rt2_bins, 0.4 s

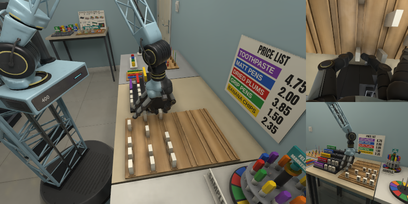R 621 122 59, 5 2 -100, -91 -41 -5, 22, tips 0 -24 176, 30 125 157, 0 21 178, -30 125 157. Base. Camera 748 -404 525, -23 76 -61, 96 27 -3

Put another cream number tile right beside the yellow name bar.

0 128 128 128 128 128 128 236 128 132 128 128 128 128 128 123 128 128 128 128 128 128 128
